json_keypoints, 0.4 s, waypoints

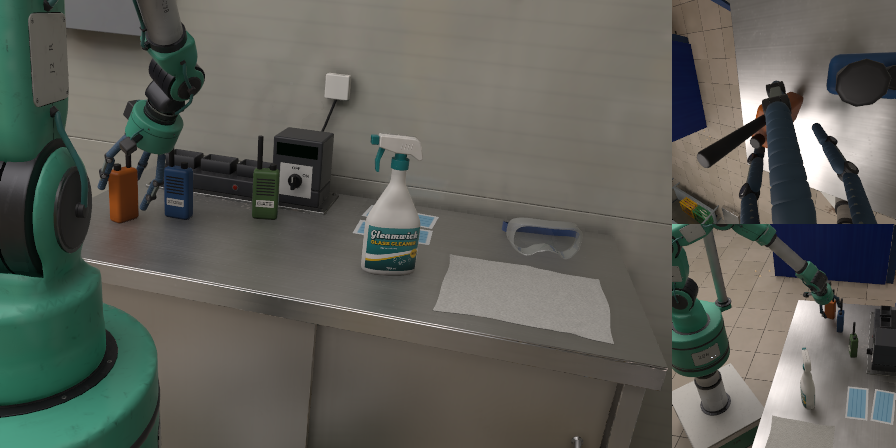R 318 666 75, -22 43 -88, 97 0 -24, 92. Camera -23 -679 536, 51 79 -36, 85 -52 8
{"arm": {"points": [344.1, 614.2, 180.3, 263.5, 666.0, 88.9, 372.0, 665.9, 61.6]}}

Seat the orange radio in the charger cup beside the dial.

{"arm": {"points": [344.1, 614.3, 180.0, 280.7, 666.1, 84.3, 354.8, 666.0, 65.7]}}
